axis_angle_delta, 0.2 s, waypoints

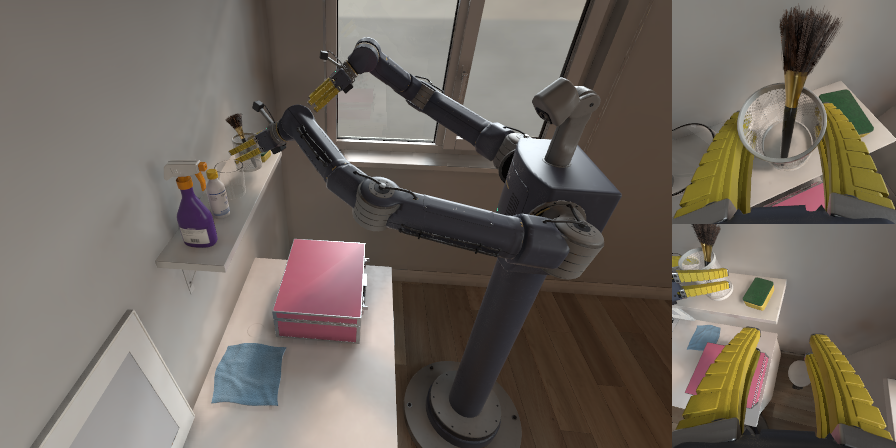R 733 -307 636, 73 20 -65, 17 -98 -11, 61. L 908 -63 563, 84 -23 -50, -26 -97 1, 77. Camera 471 947 1069, 11 -79 -60, -99 -14 0

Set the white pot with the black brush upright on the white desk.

right position: 0.0 0.0 0.0; rotation: -0.68 -0.72 -0.11 0.1; gripper: 6.0
left position: -1.3 0.5 0.0; rotation: -0.03 -0.04 -1.00 0.2; gripper: 6.9
